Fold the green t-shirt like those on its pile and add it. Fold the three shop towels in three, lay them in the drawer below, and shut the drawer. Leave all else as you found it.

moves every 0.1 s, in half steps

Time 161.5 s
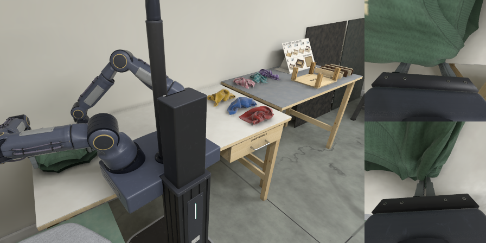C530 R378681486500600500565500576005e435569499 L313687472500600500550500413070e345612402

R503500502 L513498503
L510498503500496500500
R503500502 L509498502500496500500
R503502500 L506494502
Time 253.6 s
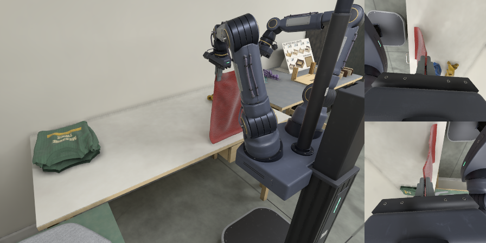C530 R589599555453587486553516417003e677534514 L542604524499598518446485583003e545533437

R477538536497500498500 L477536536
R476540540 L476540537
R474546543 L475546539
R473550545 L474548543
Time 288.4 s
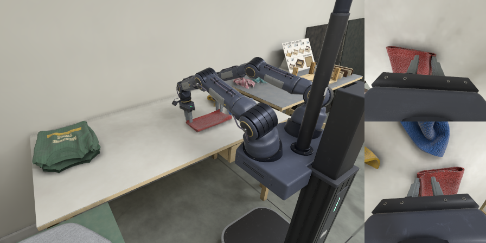C530 R559688603503599485553486417030e597597551 L507688570512599491446514583032e527596509

R490498520508500506500 L488498519508500503500
R488500521508500506500 L487498520508500506500
R487498520508500503500 L487498520508500506500
R488498519508500503500 L488498519508500503500
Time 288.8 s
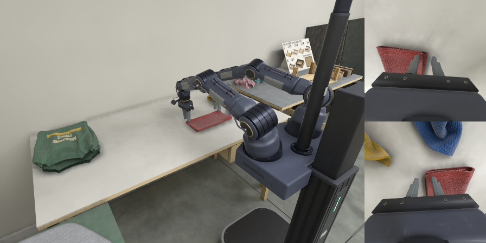C530 R556688607500600491554492416033e597600552 L504688574508600496446508584032e528599509

R491498515508500506500 L491500515508500503500
R493496512508500506500 L493498512508500506503
R495486509509500505500 L495486509508500506500
R497476508509500505503 L495474506509500505504
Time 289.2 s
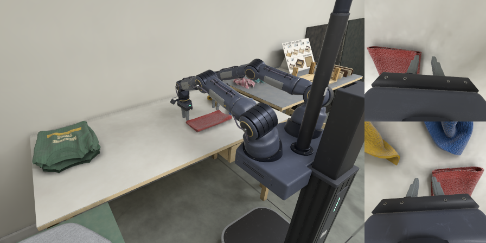C530 R554687611496600497554499416033e597599552 L502687578505600502446501584032e528598509

R496464505508500506500 L498464503509500505500
R499458502506500505504 L500458503508500506500
R501450498508500503500e499458482 L503452500508500506500
R506450495508500503505e497454478 L504450495506500505500
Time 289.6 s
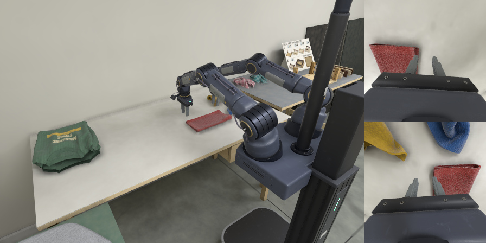C530 R553678612492600502554506416037e597590549 L501678579501600508446493584036e528588507

R506446489506500505500 L506444489508500503500
R508444486506500505500 L508442486506500502503
R511436483508500503500 L511436483505500504500e502446471
R512438481506500502500 L512440481505500504500
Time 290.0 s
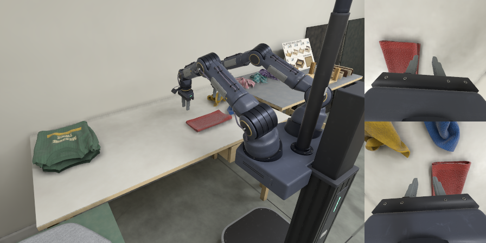C530 R555666609489599507554512416038e599576543 L503666576498599513446488584036e529575501

R507462488503500502500 L507462488
R504488495 L504488495502500501500
hold
L501498498
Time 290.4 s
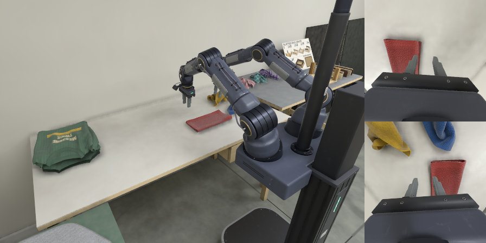C530 R556661608488599509553514417038e600572541 L503661575497599515446486583039e530571499

hold
hold
hold
hold
B500494500
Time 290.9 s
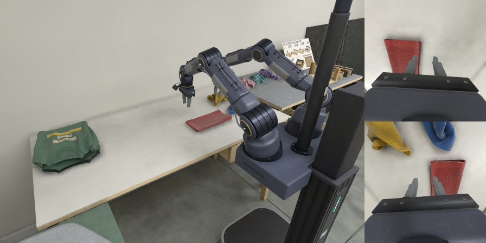C530 R556661608488599509553514417038e600572541 L503661575497599515446486583039e530571499

B501484500
B502472500
B502461500
B502452500
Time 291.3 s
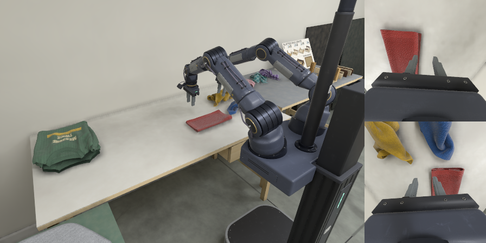C530 R565661615488599509553514417038e609572547 L512661581497599515446486583039e539571505

B503446500
B504441500
B504437500
B503434500
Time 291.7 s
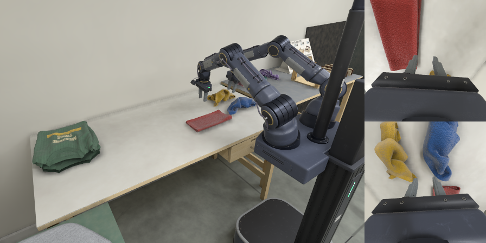C530 R585661630488599509553514417038e630572562 L533661596497599515446486583039e560571520

B503436500
B503439500
B503443500
R500498497 B503449500
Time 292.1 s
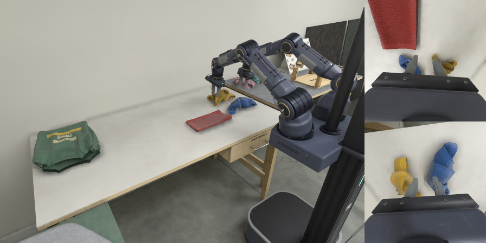C530 R608661645488599509553514417038e652572578 L555661612497599515446486583039e582571536

B503458500
B502467500
B501479500
B500490500
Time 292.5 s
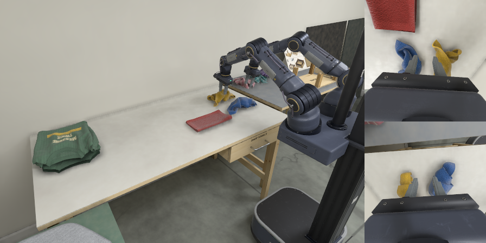C530 R620661654488599509553514417038e664572587 L568661621497599514446486583039e594571545

hold
hold
hold
hold
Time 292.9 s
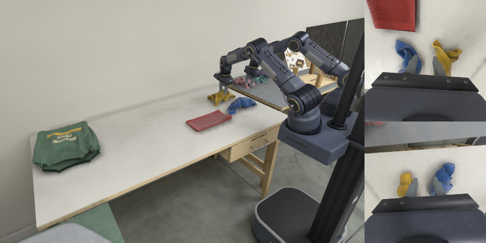C530 R620661654488599509553514417038e664572587 L567661621497599515446486583039e594571545

hold
hold
hold
R505498491502486491500
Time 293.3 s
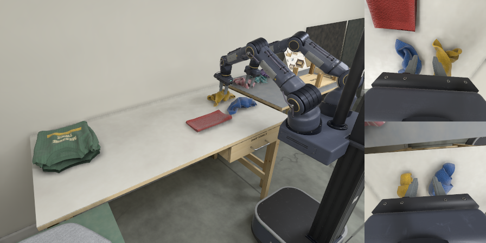C530 R620661654489599509555514417038e664572587 L568661621497599515446486583039e594571545

R508498486504474485503
R508500483505468481500
R508500483505468481500
R506500482505468481500
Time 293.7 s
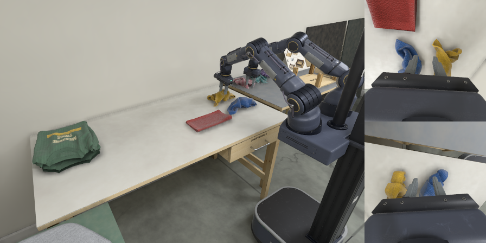C530 R621661651499599511572508431038e662572584 L568661621497599515446486583039e594571545

R506500482505468481500
R505500481505470481500
R505500481505470481500
R503500480505468481500
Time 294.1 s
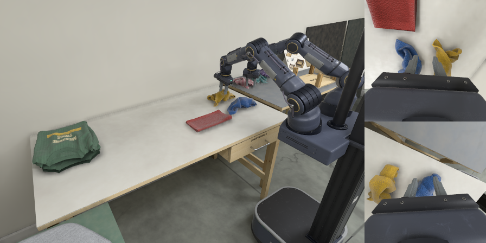C530 R622662647511598516588498453041e658572579 L568661621497599515446486583039e594571545

R503500480504468482500
R502500478504470482500
R500500477505468481500
R500500477505468481500
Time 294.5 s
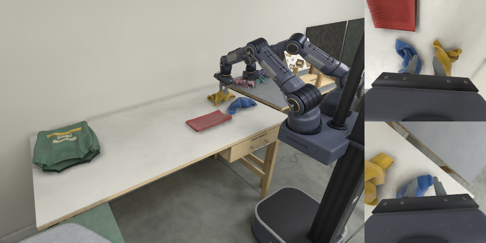C530 R622662643520595524596486475041e655572574 L568661621497599515446486583039e594571545

R499500479505468481503
R500502480505470481500
R499502479505470481500
R500502477505470481500
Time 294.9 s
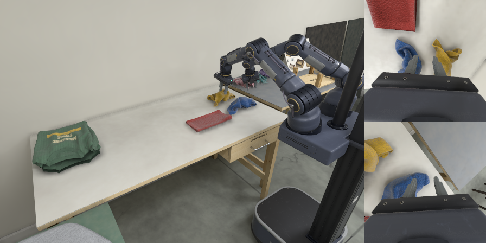C530 R622663638527591533596472497044e652572568 L568661621497599515446486583039e594571545

R498502476506468482500
R497502475505468484500
R494504472505468481500
R492510468505468481500
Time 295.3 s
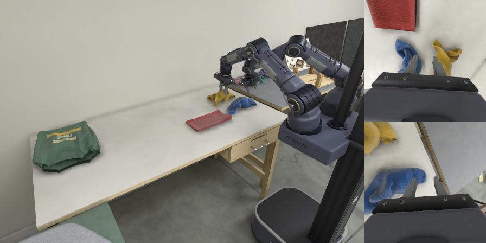C530 R620664633530585543589459518044e649572560 L568661621497599515446486583039e594571545

R488514463505468481500
R485516461505468481500
R484518459505470481500
R482522458505470481500
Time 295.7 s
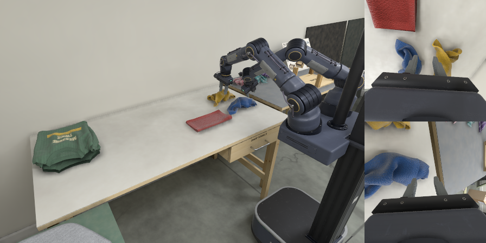C530 R617668624531579554576446536044e646575550 L568661621497599515446486583039e594571545

R480524457505468481500
R480524457505468481500
R481526460504468482500
R483526464504468482500
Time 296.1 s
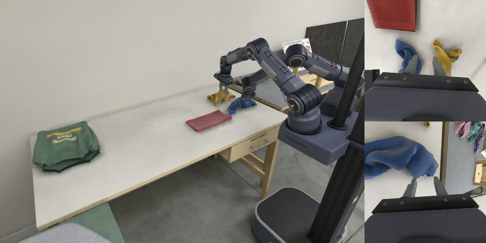C530 R612674615527572563557435550044e643579540 L568661621497599515446486583039e594571545

R485524468505468481500
R485526471505468481500
R487524477505468481500
R491520485505468481500
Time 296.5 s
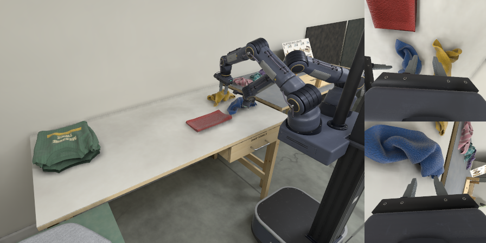C530 R609679610521566572532426559044e641585532 L568661621497599515446486583039e594571545

R495518491504470482500
R498518496503478487500
R502518501503486492500
R503516505501490496500e495514506
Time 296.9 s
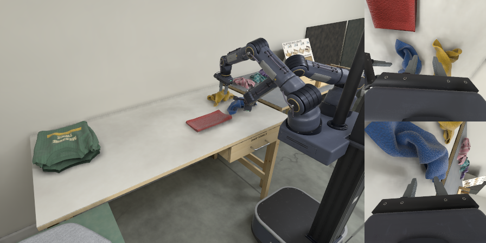C530 R608684609515563577517422560044e640589528 L568661621497599515446486583039e594571545

R502514507501492496500e496508515
R504514511501492496500
R506514512501492496500
R507508508500494497500
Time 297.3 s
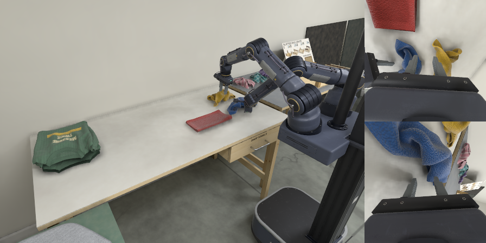C530 R609687611513562578510421561044e639591530 L568661621497599515446486583039e594571545

hold
hold
hold
R503488490495498509500
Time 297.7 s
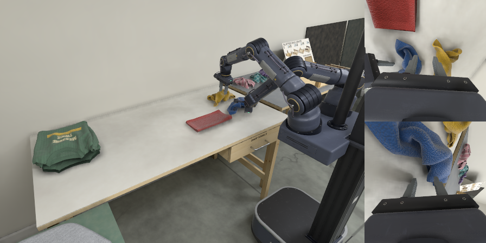C530 R609687611512563577510422562044e639591530 L568661621497599515446486583039e594571545

R506478479488494519500
R508474473483492522500
R510478475483492522500
R506484479483492522500 L503498500500502500500
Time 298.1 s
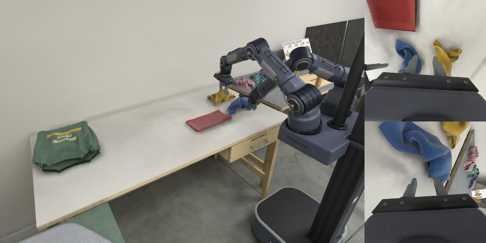C530 R610682606497572569518432571044e643580527 L568661621497599515447486583039e594571545

R505488481482492524500 L504500498497504500497
R505490481480492525500 L505502494497508500500
R504494482479490527500 L507504491494512501500
R502494484478490528500 L510506487494514501500
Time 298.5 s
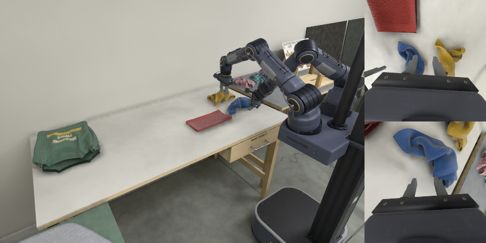C530 R610680602478580556524448582044e647572528 L568662620498599512453489587037e594571545

R504494485478490528500 L514510483494514501500
R504494485478490528500 L516514477493516499500
R502494484478490528500 L518518474493516499500
R504494485478490528500 L521522470494514501500
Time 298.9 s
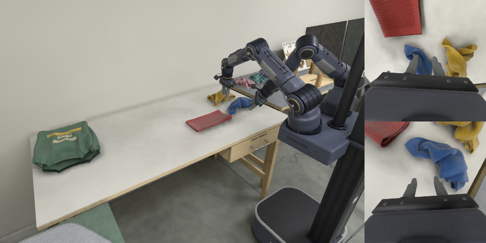C530 R611679599457581540526469591044e649567533 L572666615499600507463493593036e594571545

R504494488478490528500 L523522467494514501500
R503494490479490527500 L524524466493514499497
R503494490479490527500e506496563 L527528463493514499500
R502496491478490528500e507502569 L528530461494514501500
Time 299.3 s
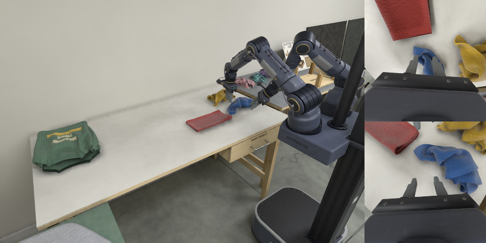C530 R611678597439576523524490597044e651565544 L577672607500600502473498596036e594569544

R501494493479490527500e509506570 L526528460494512501500
R504496495486494517500 L518516474496508499500
hold
hold
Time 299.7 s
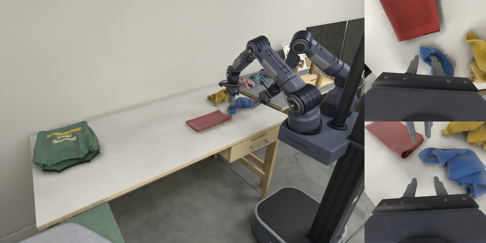C530 R611678597431571515521500598044e652566554 L580675603500600500478500598033e594568543

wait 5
L503498500
hold
hold
hold
R515492514493514492500
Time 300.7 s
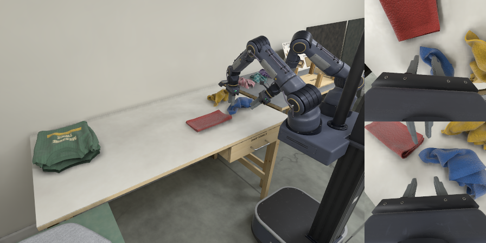C530 R611678597431571515521500598044e652566554 L580675603500600500478500598033e594568543

R527486527485526486500
R531482532484530485500
R531486532484530485497
R531488532482530484500e551464548
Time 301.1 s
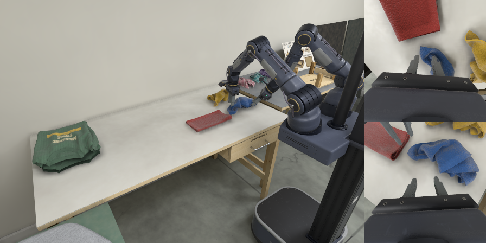C530 R617675603443580520541507591044e660557559 L580675603500600500478500598033e594568543

R529490531482528484500
R524492524487522487500
R518496516492518491500
R513498513493514492500e563498575
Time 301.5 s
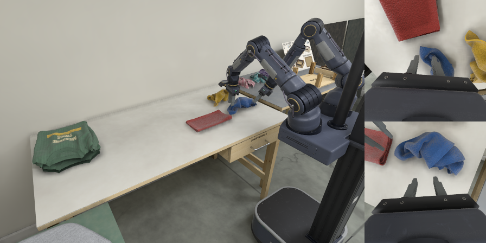C530 R622674609455587520557511581041e672552572 L580675603500600500478500598033e594568543

R512498514493514492500e595510609
R518494522492518491500e607526619
R525494527485524486500e590532596
R526494528482528484500e561532565
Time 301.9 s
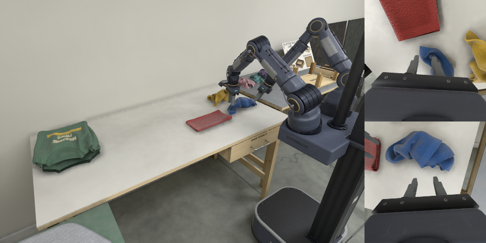C530 R625673614465591520569511571041e691556593 L580675603500600500478500598033e594568543

R525498527482530484500e535528543 L501500498
R523500528484530485500
R522502530484528485497
R523502533485526486500
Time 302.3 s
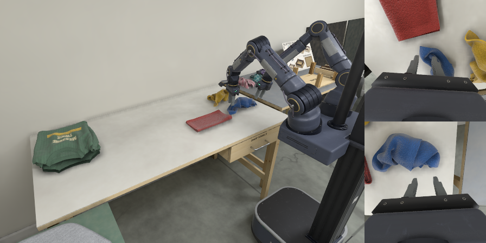C530 R630673621480597514585509552041e697561601 L580675603500600500478500598033e594568543

R520502539487524487496
R521506542487524487500
R519508540487522487500
R516508535487522487500
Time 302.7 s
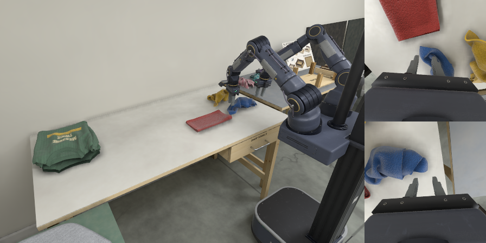C530 R634674630492599506593505535037e697567605 L580675603500600500478500598033e594568543

R510510526489522489500
R506512518492518491500
R501516508495510494500
R500520503
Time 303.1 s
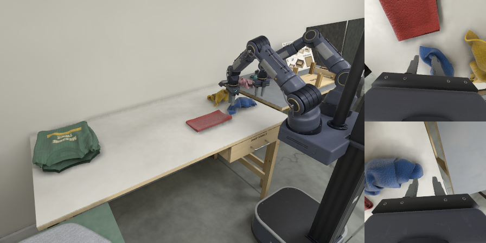C530 R636677635500600500597500523037e694572608 L580675603500600500478500598033e594568543

R500524500500502500500
R500518500
hold
hold
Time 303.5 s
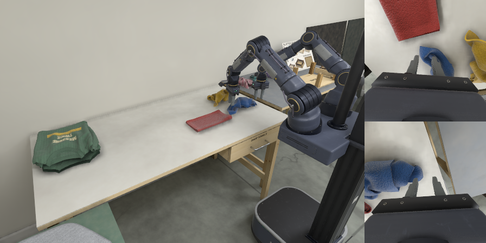C530 R636681635500600500598500522037e692575609 L580675603500600500478500598033e594568543

hold
R500510497
R498522496
R499526494
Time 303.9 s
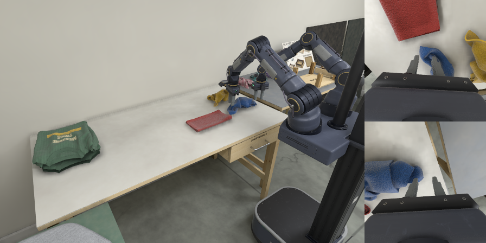C530 R635684635500600500598500522037e692576609 L580675603500600500478500598033e594568543

R499524494
R501522496
R502518497
R504516498
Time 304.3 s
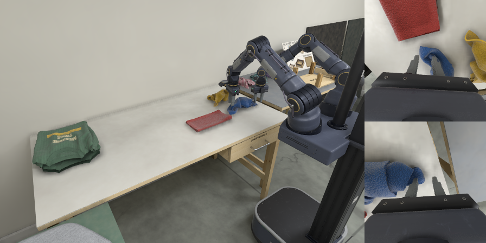C530 R635689634500600500598500522037e690579610 L580675603500600500478500598033e594568543

R506516499
R507514501
R510512500
R508512499
